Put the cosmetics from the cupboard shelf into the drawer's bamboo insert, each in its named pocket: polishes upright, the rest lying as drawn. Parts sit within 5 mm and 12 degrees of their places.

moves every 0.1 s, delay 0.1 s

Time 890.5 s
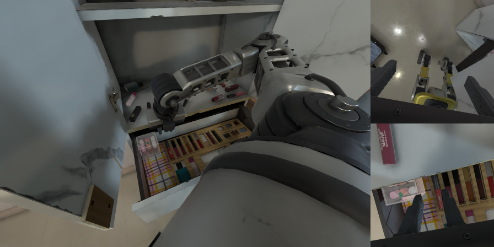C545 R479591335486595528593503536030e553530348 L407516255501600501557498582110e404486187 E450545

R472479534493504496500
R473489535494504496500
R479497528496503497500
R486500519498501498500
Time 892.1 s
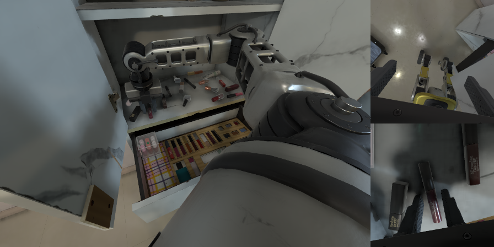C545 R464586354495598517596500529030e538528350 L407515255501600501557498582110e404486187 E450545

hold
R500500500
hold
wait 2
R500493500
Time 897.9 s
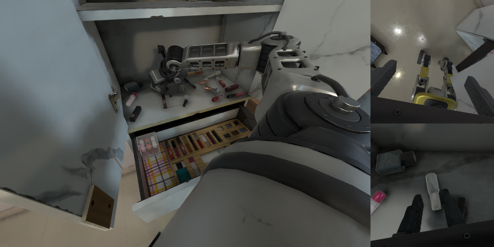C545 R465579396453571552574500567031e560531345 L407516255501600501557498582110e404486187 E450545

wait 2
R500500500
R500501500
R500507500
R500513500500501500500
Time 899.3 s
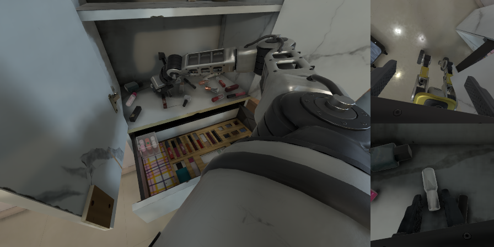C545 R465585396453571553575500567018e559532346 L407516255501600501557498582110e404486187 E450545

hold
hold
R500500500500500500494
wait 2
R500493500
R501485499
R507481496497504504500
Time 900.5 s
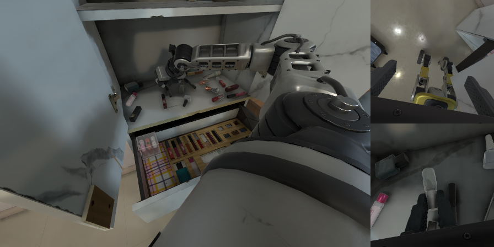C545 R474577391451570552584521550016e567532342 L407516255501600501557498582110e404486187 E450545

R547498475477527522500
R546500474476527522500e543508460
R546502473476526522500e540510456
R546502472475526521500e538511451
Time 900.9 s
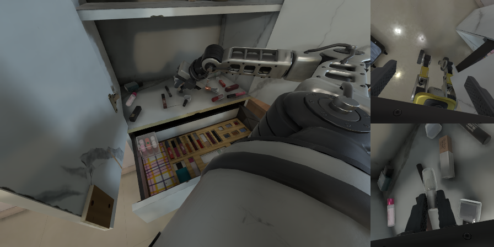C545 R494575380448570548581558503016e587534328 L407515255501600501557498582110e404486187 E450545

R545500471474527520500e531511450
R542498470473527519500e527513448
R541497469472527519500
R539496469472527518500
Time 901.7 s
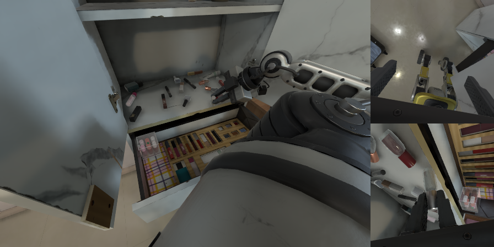C545 R528575357444575534508546412016e607541286 L407516255501600501557498582110e404486187 E450545

R526537506476529510500e501498492
R523547513481528510500e500503497
R520551516486526511500e500497503
R516548516492523511500e501488507
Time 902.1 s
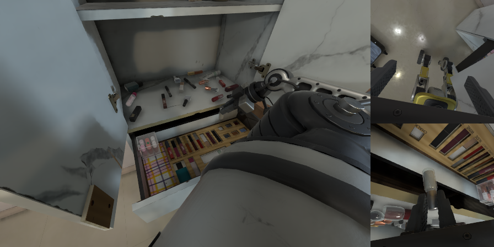C545 R539592360445577532464513408016e607542281 L407516255501600501557498582110e404486187 E450545

R514543514496519510500e500489511
R511531510498513508500e499499508
R508520507500508505500e499504504
R503509503501504502500e500501501
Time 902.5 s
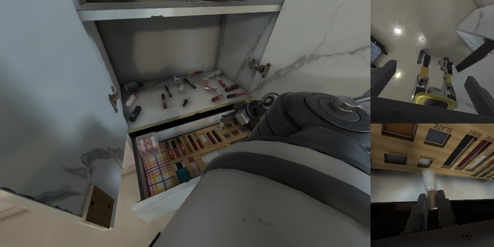C545 R544609365444572541441500419016e607540284 L407516255501600501557498582110e404486187 E450545

Re500498501
R500500500500500500500
hold
R500500500
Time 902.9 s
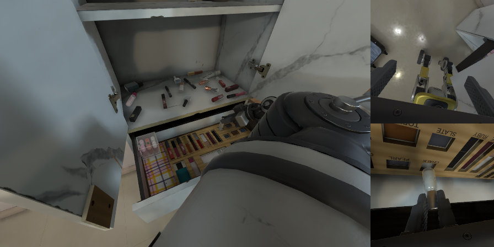C545 R545610366444571543440500420016e607540285 L407516255501600501557498582110e404486187 E450545

hold
R500502500
R500505500
R500506500
R499505500
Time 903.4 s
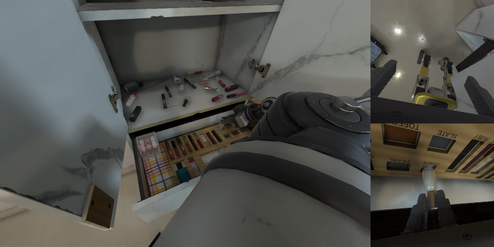C545 R545611366444571543440500420016e607541285 L407516255501600501557498582110e404486187 E450545

R499505500
R500503500
R501502500500500500515
R501502500500500500512
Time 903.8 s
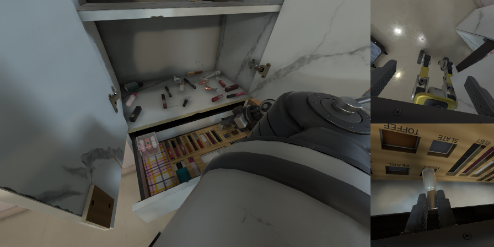C545 R545613366444571543440501420016e607542286 L407516255501600501557498582110e404486187 E450545

hold
hold
hold
hold
R504489497e502488496
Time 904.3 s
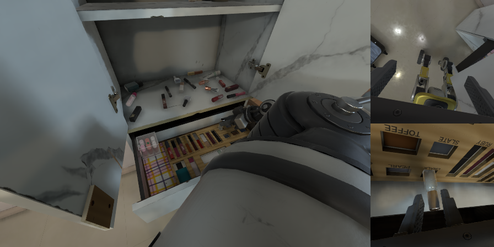C545 R545613366444570543440501420028e607542285 L407516255501600501557498582110e404486187 E450545

R507477494e503478492
R506469492497499500500e503477489
R502464492494499500500e502479492
R497456495491498500500e500477498 Le500498499
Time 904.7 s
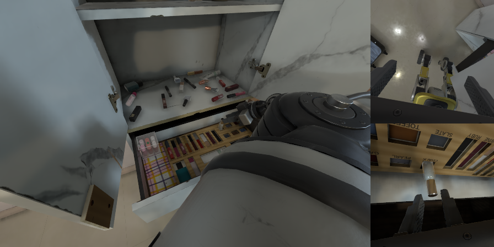C545 R547605364444571542440499420028e608535283 L407515255501600501557498582110e404486187 E450545

R491451500489497500500e498478509
R483453512491497501500
R477460524494497502500
R472472535493498502500
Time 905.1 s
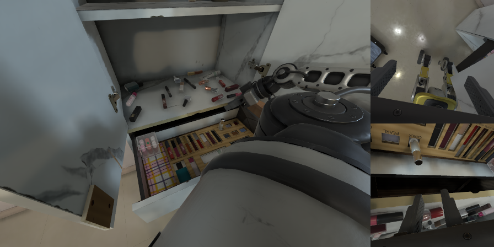C545 R544585364442576530443488419028e607526286 L407516255501600501557498582110e404486187 E450545

R468483542491500501500
R466493545490502498500e475503563
R465499545490503495500e469507561
R466504544490506492500e463510558
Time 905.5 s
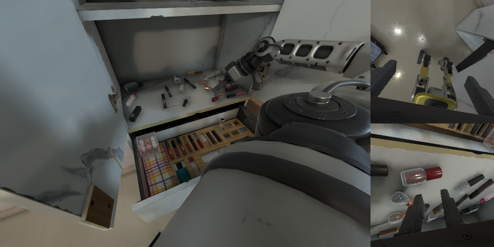C545 R530577381442579519443478421028e600525309 L407516255501600501557498582110e404486187 E450545

R467507542489509488500
R468508540491512484500
R470508538493515481500
R474506534496516479500
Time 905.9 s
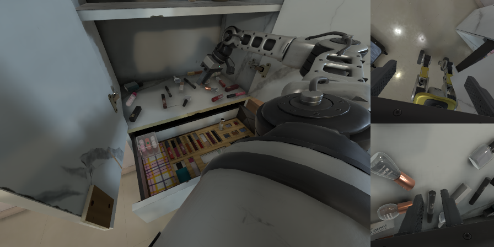C545 R516579399458590511431476432028e581531333 L407516255501600501557498582110e404486187 E450545

R479503529499515480500
R485501521502511484500
R491500513502507489500
R497500506502504494500
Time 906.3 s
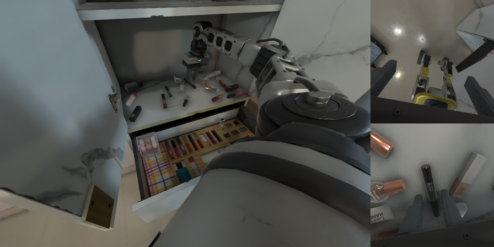C545 R506581411486598513415494448028e557536346 L407516255501600501557498582110e404486187 E450545

R500500502
hold
hold
R501506501
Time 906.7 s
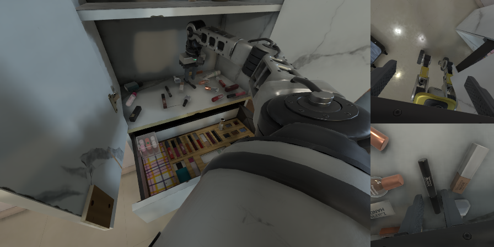C545 R505581412491598515413500451028e554536347 L407516255501600501557498582110e404486187 E450545

R501512501
R501514500
R501510500
R500505500
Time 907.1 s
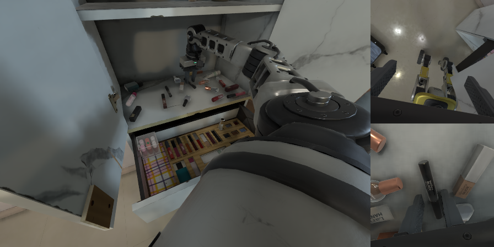C545 R505585412491598515413500451028e554538347 L407516255501600501557498582110e404486187 E450545

hold
hold
R500500500500499500482
hold
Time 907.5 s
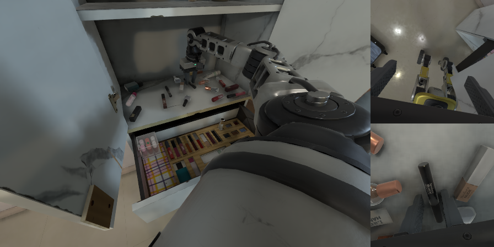C545 R505586412491598515413500451028e554538347 L407516255501600501557498582110e404486187 E450545

hold
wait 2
R500500500500501500496
R500500500500501500505
hold
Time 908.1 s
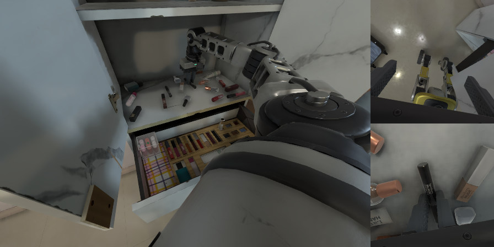C545 R505586412491598515413500451014e554538347 L407516255501600501557498582110e404486187 E450545

hold
R500493500
R501486499
R506483494499503498500
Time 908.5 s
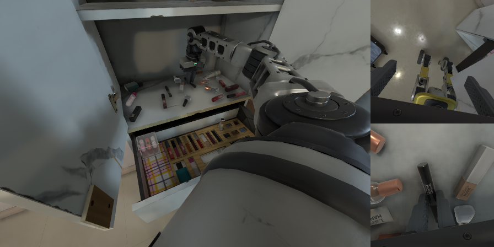C545 R505584412491598515413500451014e554538347 L407516255501600501557498582110e404486187 E450545

R513484486499507496500
R525489473498513493500
R536495461498519490500
R542498455499522490500
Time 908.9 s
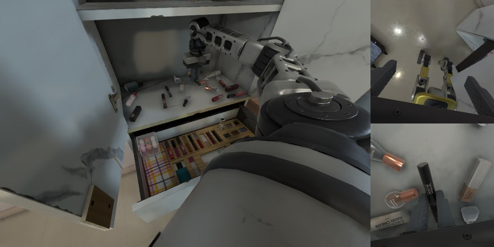C545 R513579404501599514407506464014e560535345 L407516255501600501557498582110e404486187 E450545

R544499453501523491500
R545499453503523494500
R544500454505523497500e546488466
R543502454507524502500e545488457
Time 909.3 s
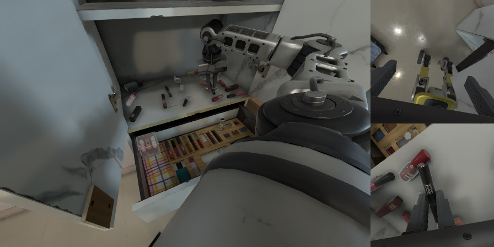C545 R532578384517597516402517497014e579531335 L407516255501600501557498582110e404486187 E450545

R541505455508525506500e545488448
R540513457509526509500e542489440
R537523460509526512500e535492436
R532533464507526514500e526495439
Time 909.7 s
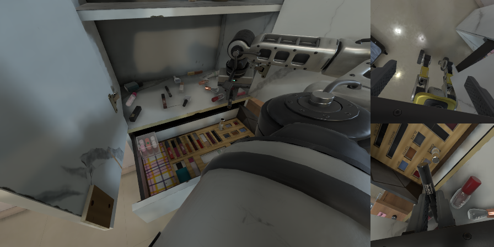C545 R550582366514596523407506536014e597526313 L407516255501600501557498582110e404486187 E450545

R527542468504526513500e517500450
R523549472500528511500e510505466
R518553476497529508500e504507486
R514552481495529502500e500509506
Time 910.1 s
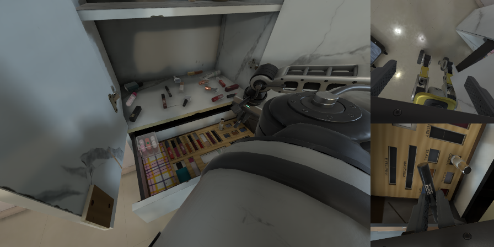C545 R561601353507597523429489570014e606526292 L407515255501600501557498582110e404486187 E450545

R510547485492527498500
R506534490492521497500
R504522494494514497500
R502510497497507498500
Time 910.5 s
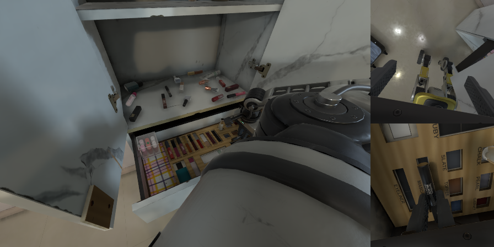C545 R565619347514599509458498591014e604530298 L407515255501600501557498582110e404486187 E450545

hold
hold
R500503500
R500506499
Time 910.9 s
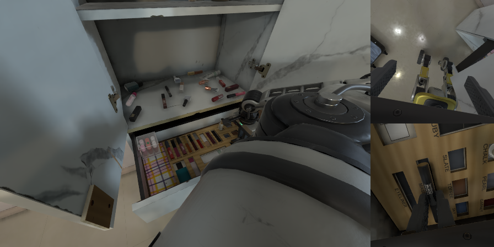C545 R565620346516598507461500592014e603530301 L407515255501600501557498582110e404486187 E450545

R500506500
R499505500500500500514
R499503500500500500512
hold
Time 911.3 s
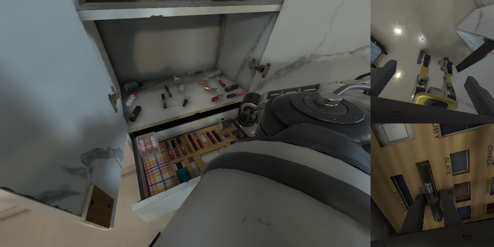C545 R565623346516598507461500592028e603531302 L407515255501600501557498582110e404486187 E450545

hold
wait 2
R500494500
R500487500500499500500
R496476502500497500500e502499492
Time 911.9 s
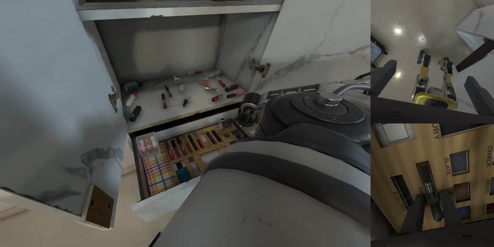C545 R565622346516598507461500592026e603531302 L407515255501600501557498582110e404486187 E450545

R490466504499494500503e502499493
R480458508499489500500e499499501
R472453512500484501500e497499509 Le500501499
R465453516500480501500e494501517
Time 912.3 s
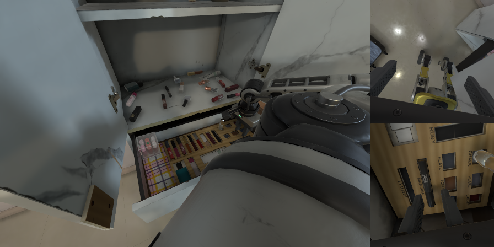C545 R560608348515599508453500588029e604530300 L407516255501600501557498582110e404486187 E450545

R461455519500477502500e490503525
R457461522501475502500e484504533
R454467526502473501500e479504539
R451474529502473501500
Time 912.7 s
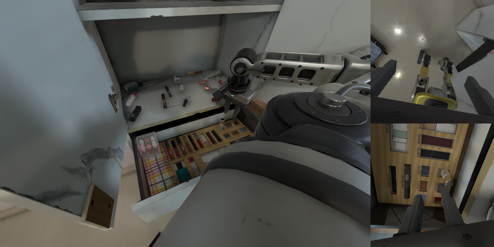C545 R544589356509599513427498568029e600531310 L407515255501600501557498582110e404486187 E450545

R450480530503473501500
R448486531504474500500
R447490531504474500500
R446494531505474500500
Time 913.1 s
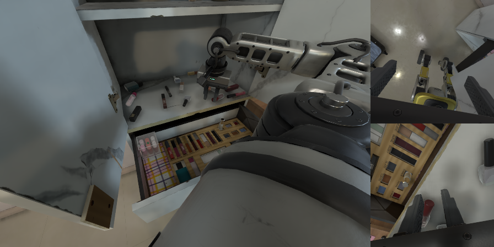C545 R523580369502598519406496534029e587531328 L407515255501600501557498582110e404486187 E450545

R446497531506474500500
R446501530506475499500
R447503529507476499500e459501523
R450506527507478499500e461501519
